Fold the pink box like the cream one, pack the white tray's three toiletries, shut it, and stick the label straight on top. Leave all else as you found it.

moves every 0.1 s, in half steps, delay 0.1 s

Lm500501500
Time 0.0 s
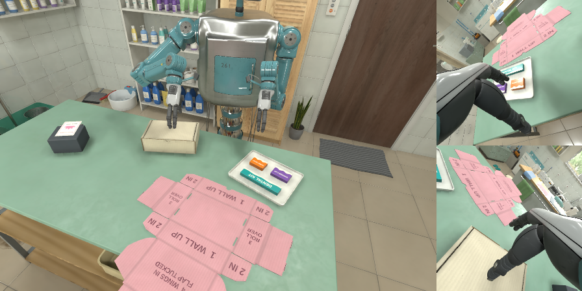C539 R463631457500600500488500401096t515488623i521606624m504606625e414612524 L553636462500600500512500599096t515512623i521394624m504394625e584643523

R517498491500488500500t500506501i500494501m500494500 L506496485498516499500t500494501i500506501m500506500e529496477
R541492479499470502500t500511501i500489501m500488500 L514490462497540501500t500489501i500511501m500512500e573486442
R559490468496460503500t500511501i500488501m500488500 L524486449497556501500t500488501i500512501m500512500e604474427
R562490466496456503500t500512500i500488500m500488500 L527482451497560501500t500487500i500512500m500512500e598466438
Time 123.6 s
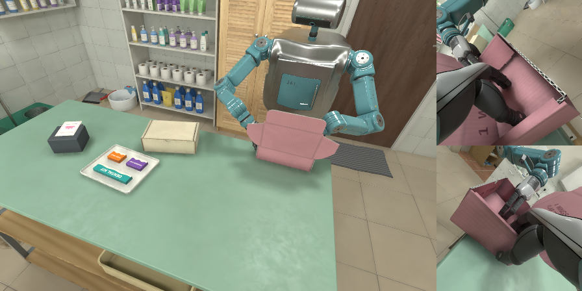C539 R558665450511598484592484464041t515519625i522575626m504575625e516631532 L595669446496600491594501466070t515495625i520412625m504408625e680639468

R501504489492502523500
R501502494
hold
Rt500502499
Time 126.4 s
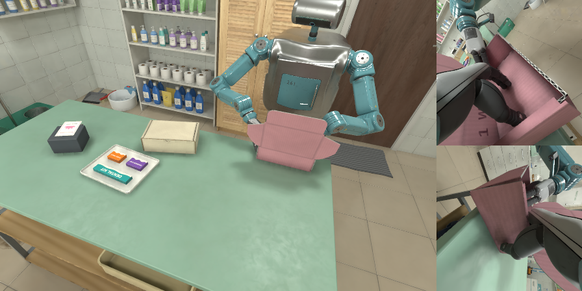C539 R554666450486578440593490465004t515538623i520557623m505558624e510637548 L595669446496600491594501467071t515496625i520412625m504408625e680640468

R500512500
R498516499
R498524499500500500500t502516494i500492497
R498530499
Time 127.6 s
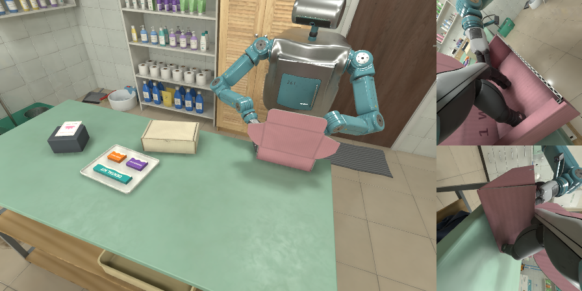C539 R555667450483575436593490464004t513538623i520556623m504558624e511639551 L595669446496600491594501467071t514496625i520412625m504408625e680640468

Rt501500500i500501500m500501500
Rt501501500i500500499m501500500
R497532496498496503500m501500500
Rm500499500
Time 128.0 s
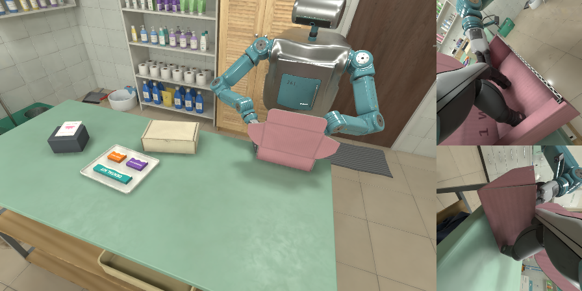C539 R555667450484575436593490465008t512535623i520557623m504559624e511639551 L595669446496600491594501467071t514496625i520412625m504408625e680640468

R497532496495496504500m499500500
Rt501504499i500499501
Rt501505499i500497501
Rt501506498
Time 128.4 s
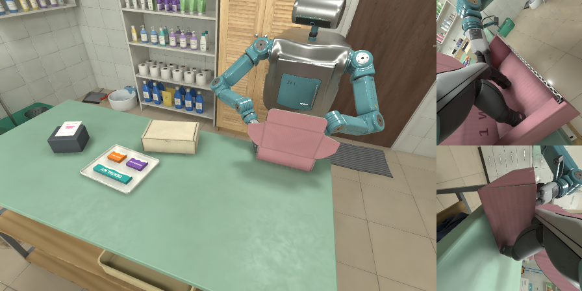C539 R555667449485575436594490467008t512534624i520556623m503558624e510639551 L595669446496600491594501467071t514496625i520412625m504408625e680640468

Rt501507498
R497526496t503500501i501506502m501497501 L503510499503498499500
R497514496t503499501 L503502499503496499500
R497506496m501496501 L502496497501496498500i501498500
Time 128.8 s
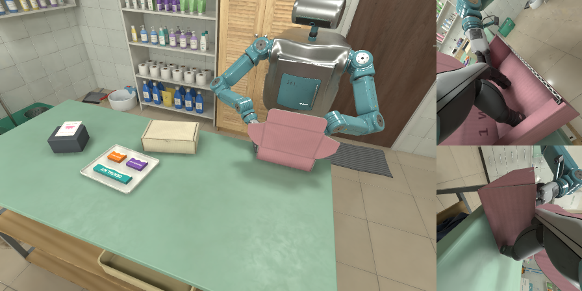C539 R555667449485575436594491467009t513533624i521558625m504557625e510639551 L595669446496600492595501468071t514496625i520410625m504408625e680640468

R497502498m500495500 L500490496501496498500
R497500498t501503500i500499500m500499500 L490486472494496503500t500502500i500499500m500499500
R497500498t500508498i500495499m500499499 L474490431480498507500i500499500
R497500494t501513496i500492497m500497497 L465496407478500506500
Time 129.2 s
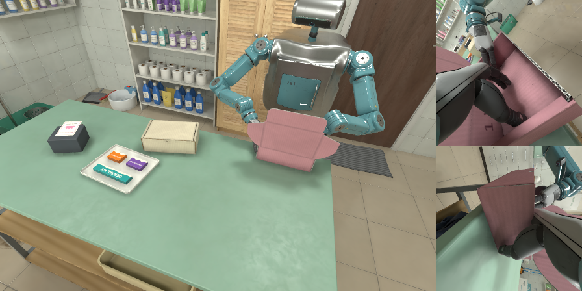C539 R555667449484574435594491467010t515533625i521560626m504555626e510639551 L594667441496599488596500470075t515498625i521409625m504408625e680639467

R495502488t501514495i500492497m500495497 L465498410
R491502479t501512496 L469500419
R491502467t501513496 L475502422
R485504453t500515495i499497499 L477504426m498503501
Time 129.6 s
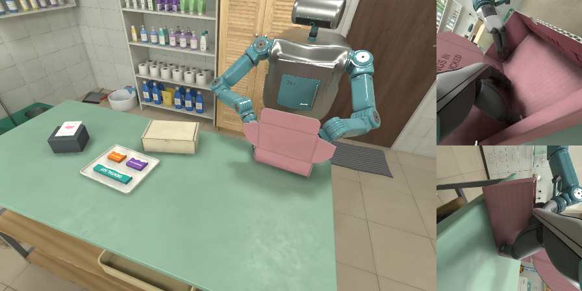C539 R553666445483574435594492466006t516533625i521554624m504553624e511638549 L587666423494598482595500469077t515499625i521408625m507405625e669632463

R480504441m500499499 L479502431m496505501
R474502431m500499500 L484502443497496501500t501500500m495506501
R471502420 L488504456m494506501
R476502432496498500500 L492502473m496505500
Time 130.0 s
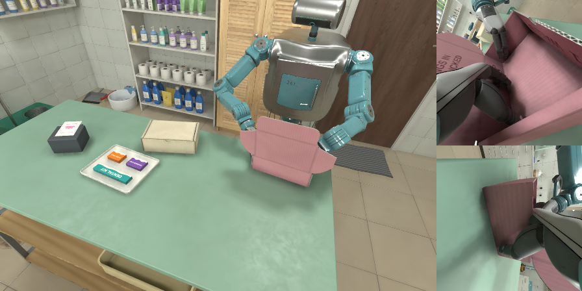C539 R548666431483575436594492466005t515534624i520555624m504554625e514635538 L583666411493598481595500469076t515499625i521408625m505407626e657623461

R487502465t500514496m501496498 L494500490m499501500
R496502491t500513496 L498500499500500500500m501498500
Lm502498500
hold
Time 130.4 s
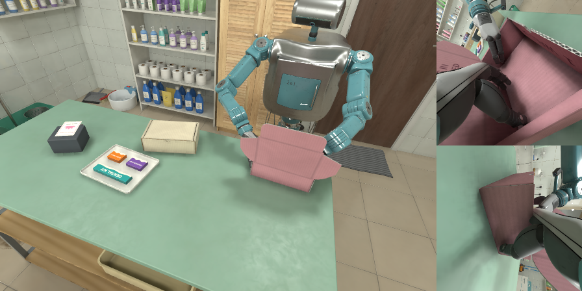C539 R546666425484574435594491466005t515535624i520555624m505555625e518633531 L582666409493598481595500469075t515499625i521408625m503409626e653620460

R500502500t500507498i500498499m500497499 L502492505502500501500
Rt500501500i500499500m499500500 L507478516507502504500
R500492500503500499500t500499500i500501500m500501500 L511460522510504503500
R501474503508502498500t500499500i500502500m500502500 L513448521510504499500
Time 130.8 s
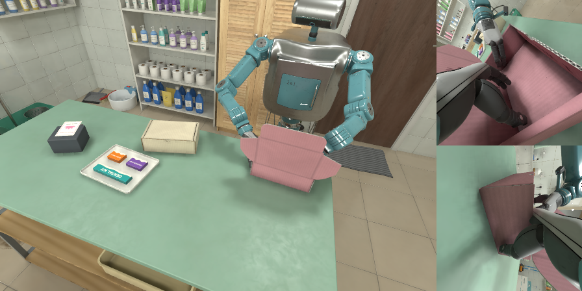C539 R546666425484575435594491466007t515534625i521556624m504556626e518633531 L583663411492598484595503468075t515498625i521408625m504408626e655620460

R503448504515504494500t500498500i500503500m500502500 L511440517510504494500
R503426506522506489500t500498500i500503500m500503500 L512436516508504493500
R506422510527506488500t500493499i500509500m500511499 L514440517506504494500
R507434516529506489500t500488500i500515501m500515500 L514456519506502494500
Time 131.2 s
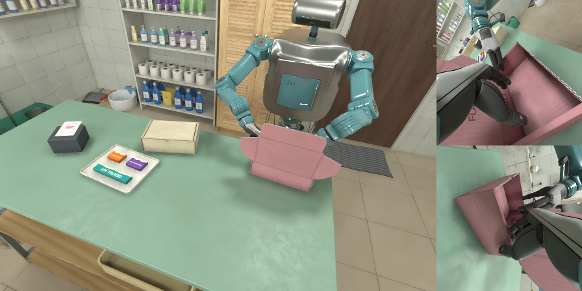C539 R547654426486583446592491462013t515531625i521559624m504559626e516627528 L585649415495599490594502466075t515498625i521408625m504408626e657617458

R505454524526504487500t500489500i500514501m500513500 L514472528505502496500
R502476533523502483500i500508501 L515486538
R497490551520502481500 L519496552
R492494571516500479500 L521500564
